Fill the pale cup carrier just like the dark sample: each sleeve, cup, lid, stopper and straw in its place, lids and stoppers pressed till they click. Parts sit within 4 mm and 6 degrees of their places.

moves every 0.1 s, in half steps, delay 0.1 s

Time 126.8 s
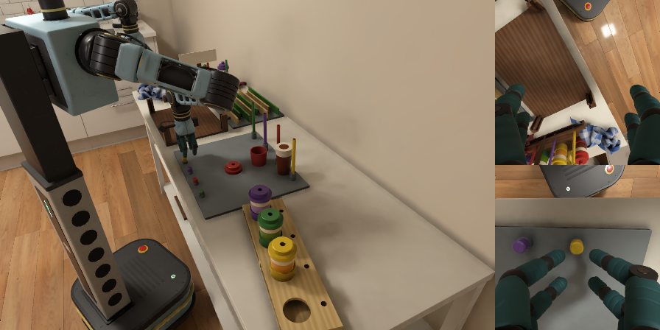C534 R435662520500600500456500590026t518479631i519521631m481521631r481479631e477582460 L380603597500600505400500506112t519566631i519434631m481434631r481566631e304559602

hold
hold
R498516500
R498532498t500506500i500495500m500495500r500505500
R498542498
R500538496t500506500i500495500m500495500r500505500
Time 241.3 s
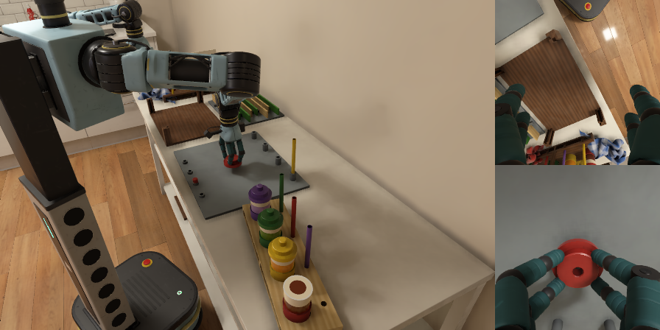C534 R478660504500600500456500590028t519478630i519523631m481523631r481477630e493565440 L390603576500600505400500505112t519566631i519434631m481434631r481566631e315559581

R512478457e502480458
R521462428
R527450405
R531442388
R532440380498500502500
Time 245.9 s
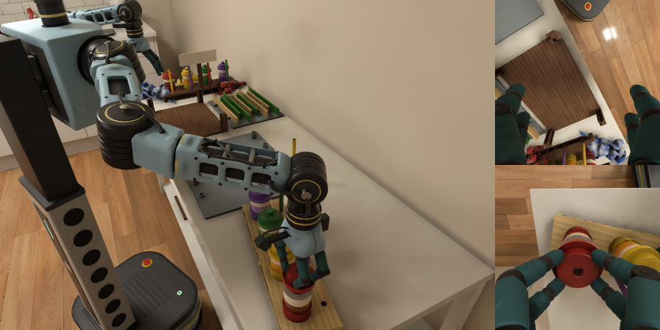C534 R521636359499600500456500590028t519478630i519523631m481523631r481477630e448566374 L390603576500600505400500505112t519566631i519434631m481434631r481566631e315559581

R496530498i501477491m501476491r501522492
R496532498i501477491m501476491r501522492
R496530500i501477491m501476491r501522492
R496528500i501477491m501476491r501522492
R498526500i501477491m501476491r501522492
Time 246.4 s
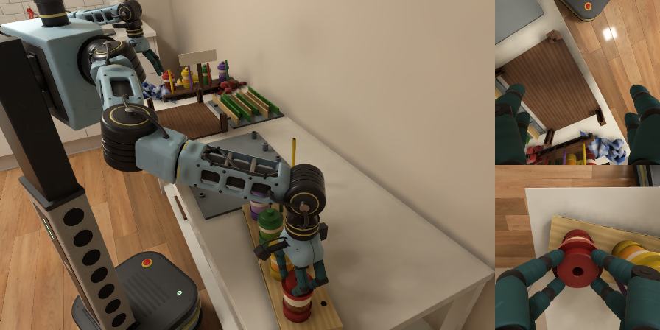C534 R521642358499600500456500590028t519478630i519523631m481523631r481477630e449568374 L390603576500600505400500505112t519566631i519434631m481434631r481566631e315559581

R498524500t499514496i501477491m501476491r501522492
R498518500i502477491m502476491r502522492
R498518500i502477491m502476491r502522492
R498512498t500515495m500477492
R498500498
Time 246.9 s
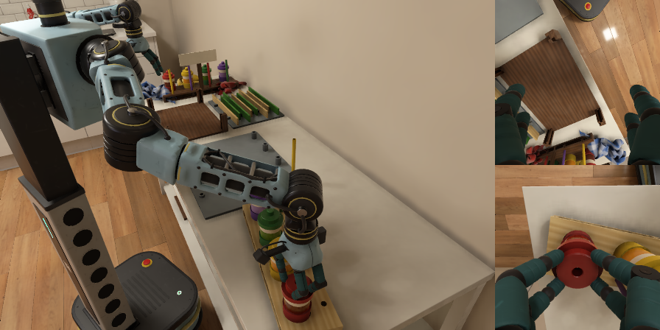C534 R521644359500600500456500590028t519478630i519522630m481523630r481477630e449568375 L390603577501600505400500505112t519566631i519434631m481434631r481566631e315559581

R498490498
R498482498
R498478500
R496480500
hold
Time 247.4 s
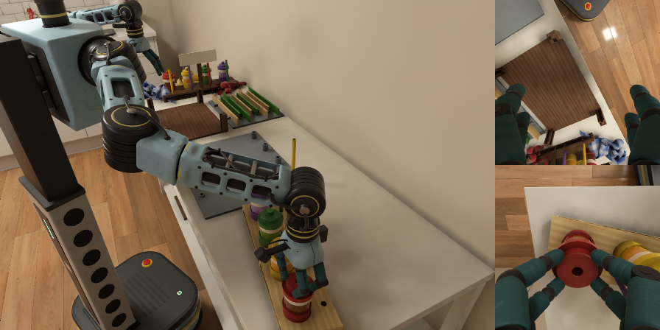C534 R521642358499600500456500590028t519478630i519522630m481523631r481477630e448567374 L390603576500600505400500505112t519566631i519434631m481434631r481566631e315559581

hold
R498496500
hold
hold
hold
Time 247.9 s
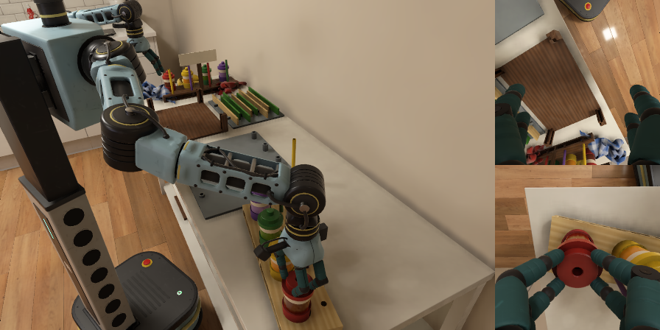C534 R521641358499600500456500590028t519478630i519522630m481523631r481477630e448567374 L390603576500600505400500505112t519566631i519434631m481434631r481566631e315559581

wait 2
R498508500
R498516500t499511496i500483494m500482494r500517494
R498514500t500504499i500494499m500494499r500506499
Rt500499500i500501500m500501500r500499500
Rt500497500i500503500m500503500r500497500
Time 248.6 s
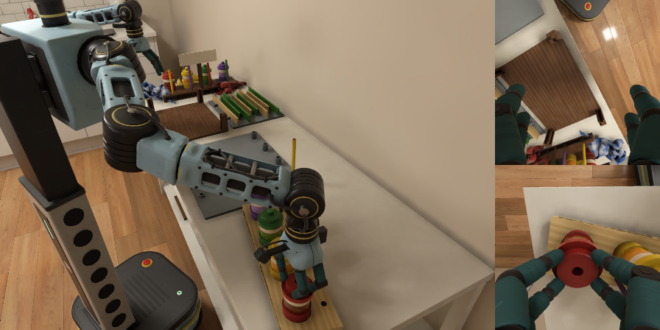C534 R521643358499600500456500590030t519477630i519523631m481524631r481476631e449568374 L390603576500600505400500505112t519566631i519434631m481434631r481566631e315559581

Rt500495500i500504500m500504500r500495500
hold
Ri500503500m500503500
Rm500501500r500499500
R498496500t500497500i500504500m500503500r500497500
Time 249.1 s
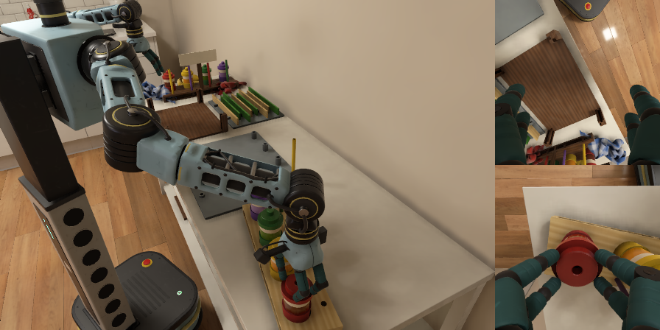C534 R521643358499600500456500590040t519472631i519528631m481528631r481472631e449568374 L390603576500600505400500505112t519566631i519434631m481434631r481566631e315559581

R496476502t500496500m500503500
R495456511t499497500i500503500m500503500r500497500
R493446533i500502500
R488446558t499506500i500495500m500495500r500506500
R483454590t500510500i500490500m500495500r500510500e467490489
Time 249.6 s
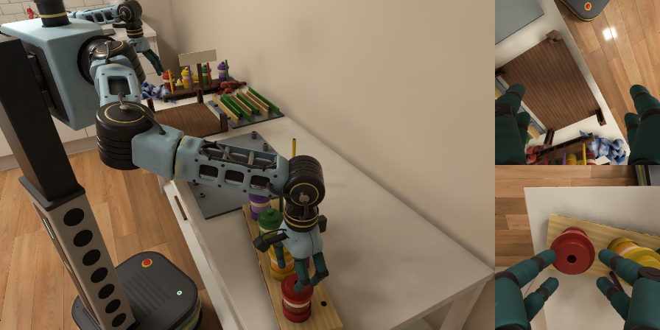C534 R520636363500600500456500590045t518470631i519530631m481530631r481470631e446565373 L390603576500600505400500505112t519566631i519434631m481434631r481566631e315559581

R475462615t500506500i500494500m500495500r500506500e471496491
R471468632t500504500i500496500m500495500r500504500e473498493
R466472638t500502500i500497500m500495500r500503500e485496495
R462480640t500500501i500499500m500499500r500501500e490500497
R456490639t500504499i500492498m500493498r500507498
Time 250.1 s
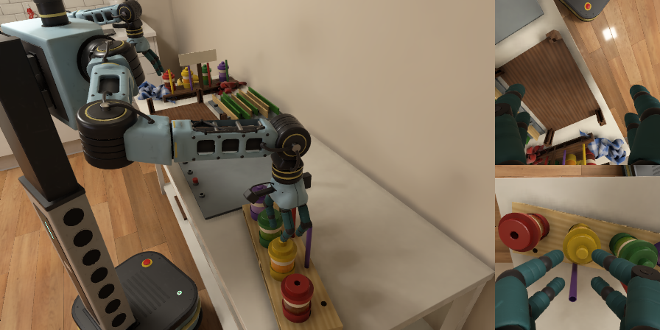C534 R515629389500600499456501590029t518478631i519522631m481523631r481478631e441564371 L390603576500600505400500505112t519566631i519434631m481434631r481566631e315559581

R452500639t500499500i500500501m500499500r500500501
R445506638t500505498i500493498m500492498r500507498
R441508637t500499501i500502501m500501501r500498501e521504506
R437508633t500503500i500495499m500495499r500505499e529502509
R433508631t500499501i500503501m500503501r500497501e535502511
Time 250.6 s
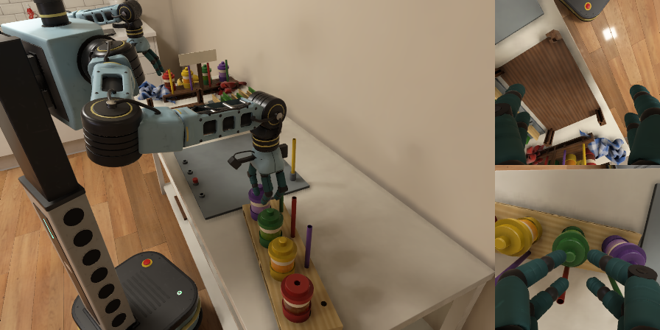C534 R504630418500600499456501590023t518480631i519519630m481519630r481481630e444564372 L390603576500600505400500505112t519566631i519434631m481434631r481566631e315559581

R428508628m500502501e544502516
R424514626r500497501e554500521
R422520622t500499500e565498528
R419534617e576496537
R417546611
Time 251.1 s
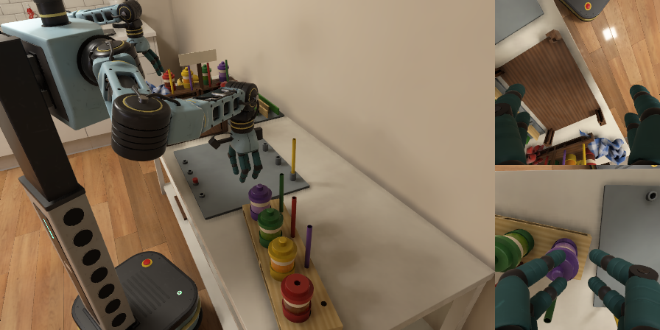C534 R489634444500600499456501590026t518479631i519521631m481521631r481479631e457563377 L390603576500600505400500505112t519566631i519434631m481434631r481566631e315559581

R416558603
R413564599
R411564597
R405558598
R401556596e595510645
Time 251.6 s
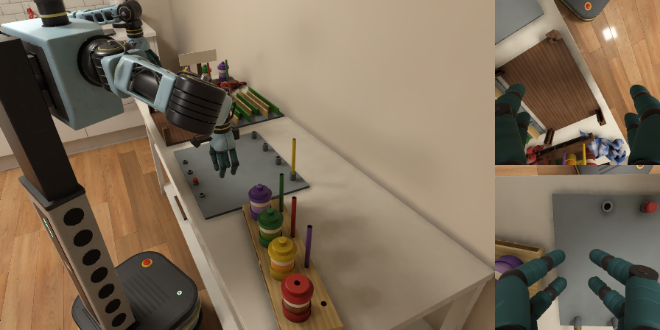C534 R472647466500600499456501590026t518479631i519521631m481521631r481479631e480561397 L390603576500600505400500505112t519566631i519434631m481434631r481566631e315559581

R399554593
R400556584
R409554575
R429550555
R449542537
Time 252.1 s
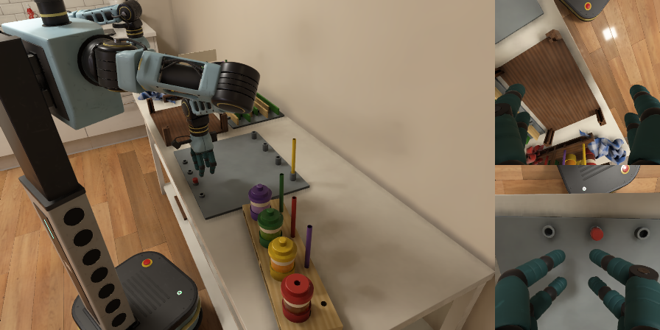C534 R454658483500600499456501590026t518479631i519521631m481521631r481479631e491568427 L390603576500600505400500505112t519566631i519434631m481434631r481566631e315559581

R472526519
hold
hold
hold
hold
hold
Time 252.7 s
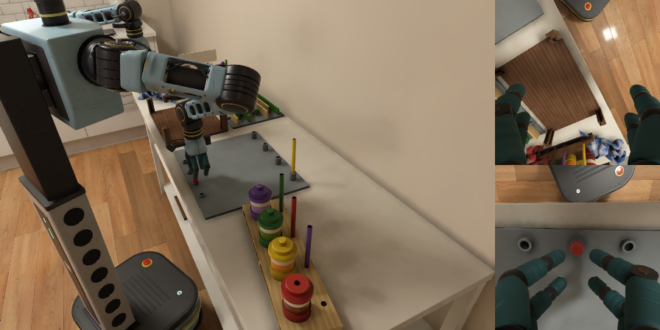C534 R450661485500600500456500590026t518479631i519521631m481521631r481479631e492571432 L390603576500600505400500505112t519566631i519434631m481434631r481566631e314559581

hold
R500502498
hold
hold
R500500498
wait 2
R502516498
R502532498t500504500i500495500m500495500r500505500
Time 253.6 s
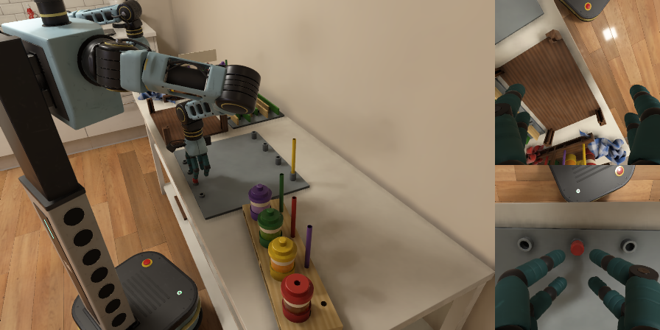C534 R450662485500600500456500590026t518479631i519521631m481521631r481479631e491571432 L390603576500600505400500505112t519566631i519434631m481434631r481566631e314559581

R502542498e498514520
R500538498t500504500m500495500r500505500
R498524498t500504500i500495500m500495500r500505500
R500512498500500498500t500504500i500495500m500495500r500505500
Rt500504500i500501500m500495500r500505500
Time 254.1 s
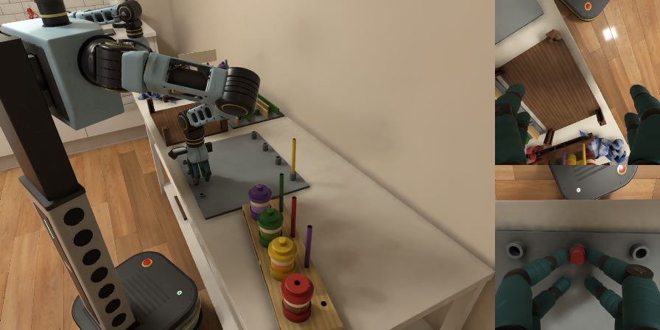C534 R451669485500600500456500590016t518484631i519516631m481515631r481485631e491573435 L390603576500600505400500505112t519566631i519434631m481434631r481566631e315559581

Rt500499500i500501500m500495500r500505500
Rm500495500r500505500
Rm500495500r500505500
Rm500495500r500505500
Rt500502500i500496499m500497499r500503499
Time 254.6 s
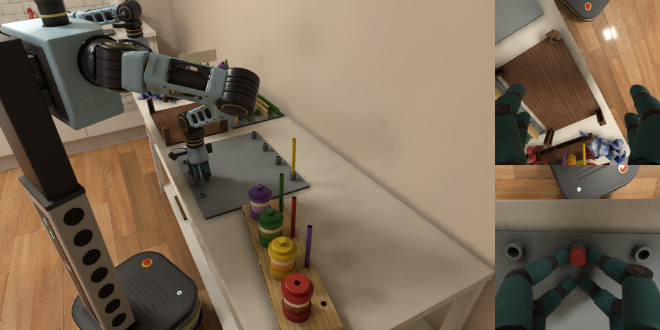C534 R451669485500600500456501590017t518484631i519517631m481508631r481492631e491574435 L390603576500600505400500505112t519566631i519434631m481434631r481566631e315559581

Rt500508497i500487495m500489494r500510494
Rt500513495i500479491m500482489r500518490
Rt500514494i500477489m500480488r500520488
R498498498
R498494498m500481489
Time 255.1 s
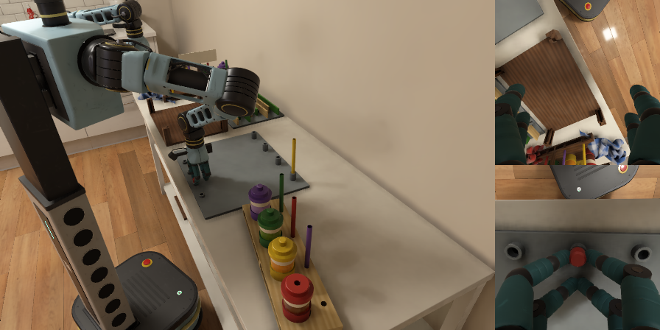C534 R451669485500600500456501590012t518486630i519515631m481505630r481494630e491574435 L390603576500600505400500505112t519566631i519434631m481434631r481566631e314559581

R500488498
R500482500
R500478498
R500472498
R500470498
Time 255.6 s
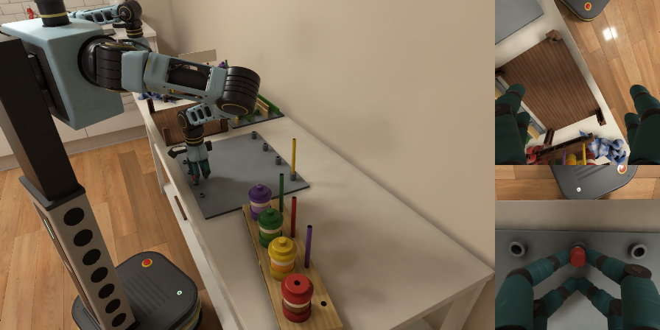C534 R451666485500600500456500590012t518486630i519514630m481505630r481494630e491572433 L390603576500600505400500505112t519566631i519434631m481434631r481566631e314559581

R498476500
hold
hold
hold
hold
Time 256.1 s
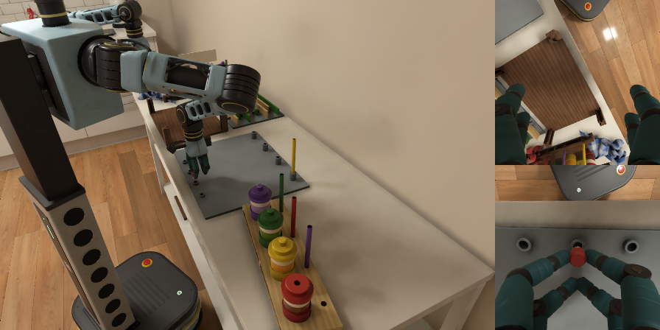C534 R451663485500600500456501590012t518486630i519514630m481505630r481494630e492571433 L390603576500600505400500505112t519566631i519434631m481434631r481566631e315559581

R515490486
R533480473
R558464452
R574454436
R587448423
R588444417500500500500
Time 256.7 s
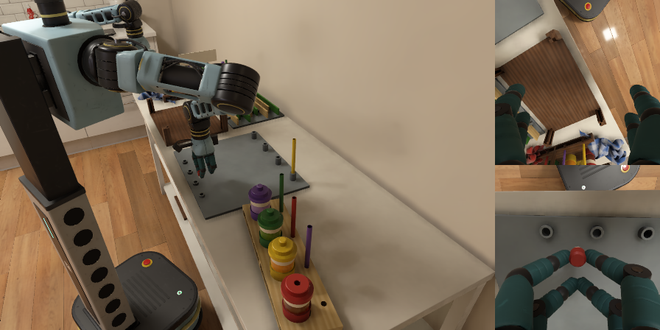C534 R461657478500600500456500590012t518486630i519514630m481505630r481494630e488564413 L390603576500600505400500505112t519566631i519434631m481434631r481566631e314559581

R588444415
R588442413
R585442409
R583442407e406496405
R581442403
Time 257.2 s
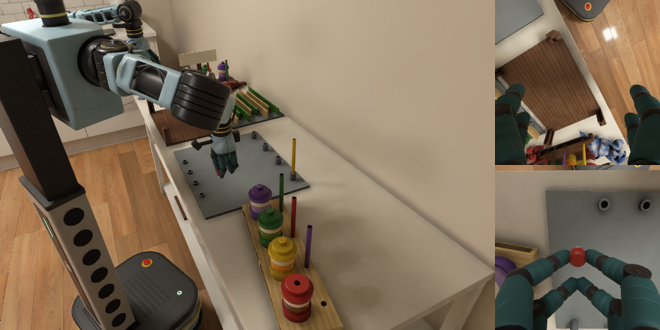C534 R480644460500600501456499590012t518486630i519514630m481505630r481494630e471560387 L390603576500600505400500505112t519566631i519434631m481434631r481566631e315559581

R579444402
R576448396
R574456392e430504461
R573466388
R571476384
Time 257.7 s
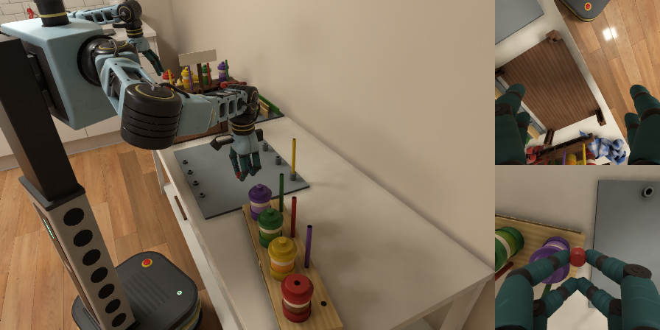C534 R494634441500600501456499590012t518486630i519514630m481505630r481494630e456560377 L390603576500600505400500505112t519566631i519434631m481434631r481566631e315559581

R568482381
R564486377e467504487
R560486375
R556486374
R552486372
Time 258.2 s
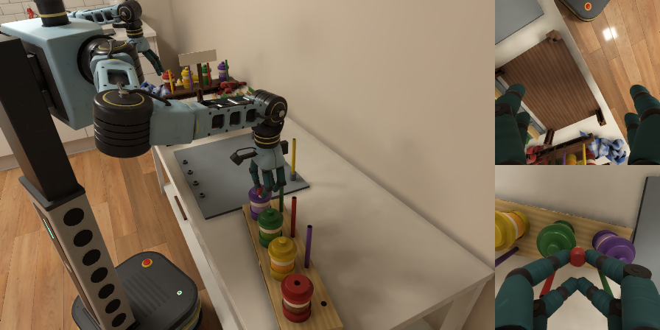C534 R510630413499600501456499590012t518486630i519514630m481505630r481494630e446560373 L390603576500600505400500505112t519566631i519434631m481434631r481566631e315559581

R549486370e490502497
R545490369
R541494367
R535504366
R531512366
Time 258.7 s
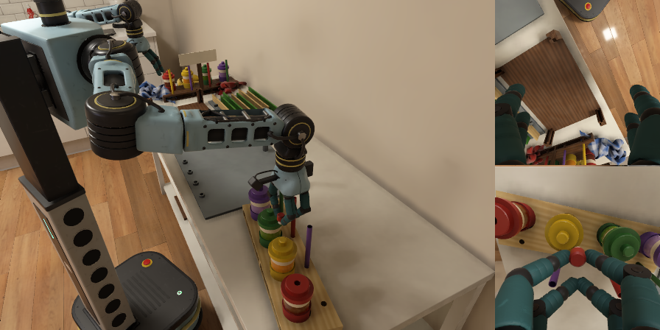C534 R520629386499600501456499590012t518486630i519514630m481505630r481494630e446561373 L390603576500600505400500505112t519566631i519434631m481434631r481566631e315559581

R526518375
R521522389
R516524414
R510524441
R505516467
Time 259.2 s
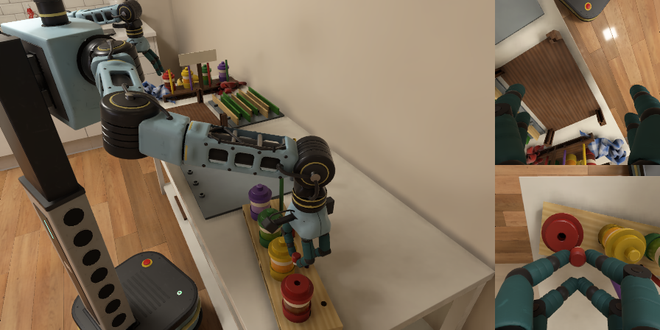C534 R525633363499600501456499590012t518486630i519514630m481505630r481494630e452562375 L390603576500600505400500505112t519566631i519434631m481434631r481566631e315559581

hold
hold
R498498498
hold
hold
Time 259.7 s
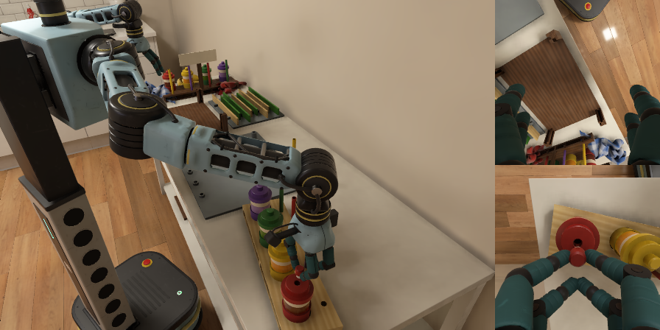C534 R526635360500600500456500590012t518486630i519514630m481505630r481494630e453562375 L390603576500600505400500505112t519566631i519434631m481434631r481566631e315559581

hold
hold
R496496502
hold
hold
R496498500
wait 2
R494508499
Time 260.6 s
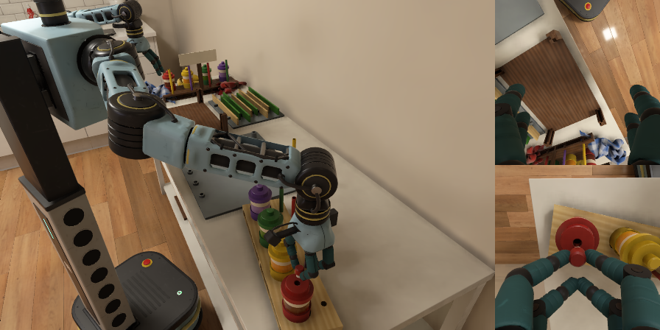C534 R526635361500600500456500590012t518486630i519514630m481505630r481494630e452562375 L390603576500600505400500505112t519566631i519434631m481434631r481566631e315559581

R492518497
R492524497
R494522497
R496520498e502514502
R496516498
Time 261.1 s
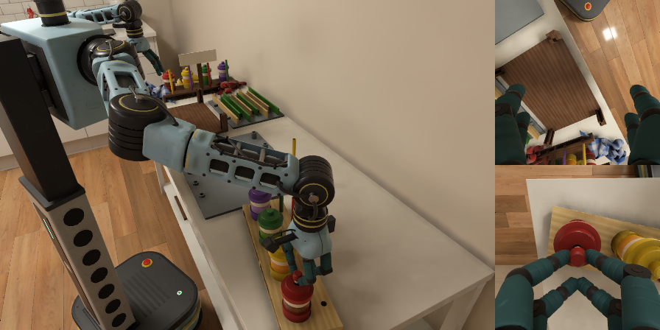C534 R525639360500600500456500590012t518486630i519514630m481505630r481494630e452564375 L390603576500600505400500505112t519566631i519434631m481434631r481566631e315559581

R498510500
hold
hold
hold
Rt500510496i500483493m500485492r500515492
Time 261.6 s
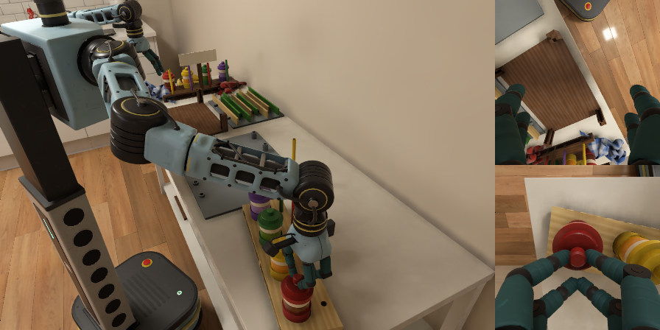C534 R525641360500600500456500590013t518486630i519515631m481505630r481494630e453565375 L390603576500600505400500505112t519566631i519434631m481434631r481566631e315559581

Rt500503499i500494498m500495498r500505498
Rt500499500i500501500m500501500r500499500
Rt500497500i500503500m500503500r500497500
Rt500495500i500505500m500505500r500495500
Rt500494500i500506500m500511500r500490500
Rt500496500i500503500m500511500r500490500
Rt500500501i500500501
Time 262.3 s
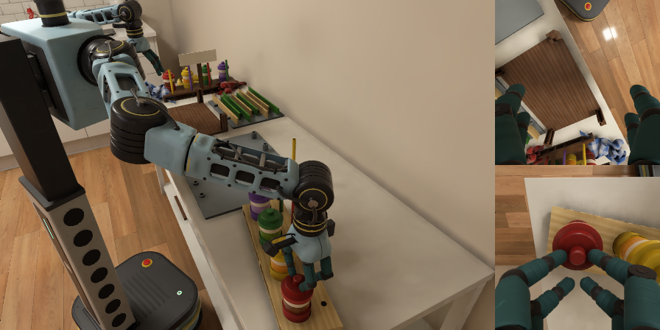C534 R525641360500600500456500590024t518480630i519520631m481513631r481487630e452565375 L390603576500600505400500505112t519566631i519434631m481434631r481566631e315559581

Ri500499500m500505500r500495500
R496488500r500498501
R496478498t500505500i500494500m500497501r500503501
R496472498t500506500i500495500
R496472498i500495500r500505500
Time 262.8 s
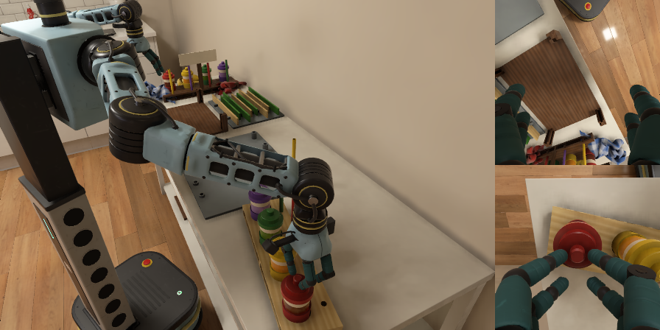C534 R525638360500600500456500590017t518484631i519517631m481517631r481483631e452564375 L390603576500600505400500505112t519566631i519434631m481434631r481566631e315559581

Rt500505500i500495500m500495500r500505500
Rt500506500i500495500m500494500r500505500
R498498500i500495500m500494500r500505500
R498502500t500506500i500495500m500494500r500505500
R498506500t500505500i500495500m500494500r500505500
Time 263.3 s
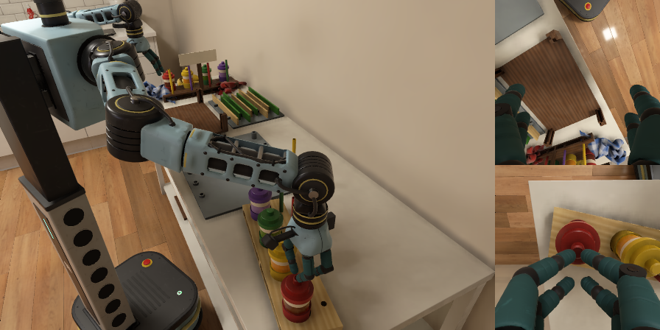C534 R525636360500600500456500590002t518492631i519510631m481510631r481490631e451563375 L390603576500600505400500505112t519566631i519434631m481434631r481566631e315559581

R496510500i500495500m500494500r500505500
R496512500t500502499i500497499m500497499r500502499
R496512500t500507497i500491496m500491496r500509496
Rt500507497
hold
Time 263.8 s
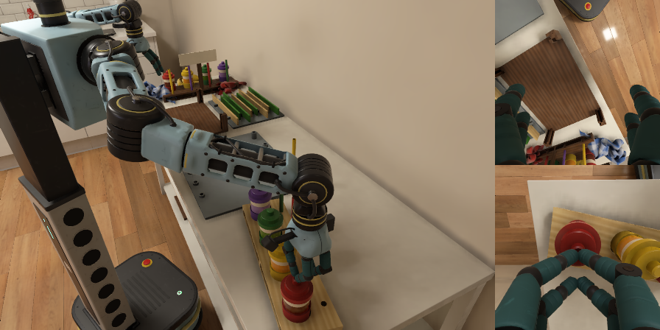C534 R524637360500600500456500590000t518494631i519508631m481506631r481494631e452564375 L390603576500600505400500505112t519566631i519434631m481434631r481566631e315559581

hold
R501492506502500500500
R500472516
R502456544502500498500
R501448574502500498500
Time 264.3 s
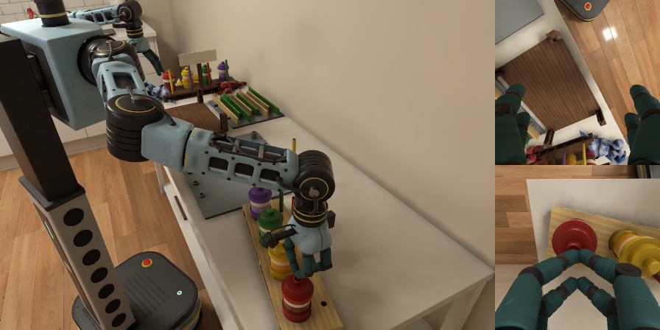C534 R525634363500600500456500590000t518495631i519507631m481506631r481494631e451562374 L391603576500600505400500505112t519566631i519434631m481434631r481566631e315559581

R504452604502500496500t500501499i500496498m500498498r500503498
R504460622t500492500i500505500m500507500r500494500
R507474632504500496500t500486500i500511500m500512500r500488500
R508484636i500511500m500512500e519504508
R508492640506500495500
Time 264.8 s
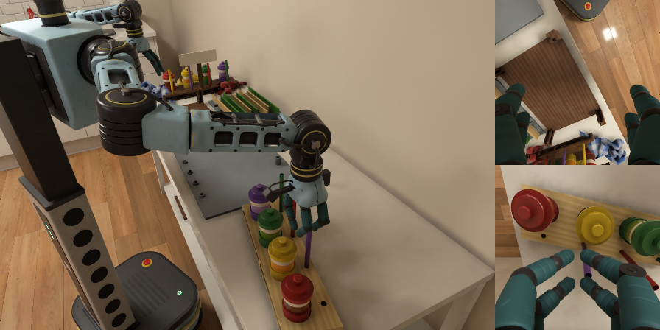C534 R527627387503600500456501590015t518484631i519515631m481515631r481485631e450560374 L390603576500600505400500505112t519566631i519434631m481434631r481566631e315559581

R508494642r500496500
R506494640504500496500
R506494640
R506494640504500496500
R506496640
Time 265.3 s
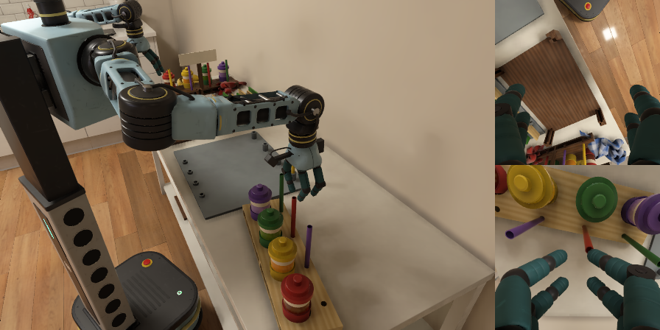C534 R529626417506600502456501590021t518481631i519519631m481519631r481481631e460560379 L390603576500600505400500505112t519566631i519434631m481434631r481566631e315559581

R506496638504500496500
R508496638504500496500
R508494638506498495500
R508494640
R506494640504500496500
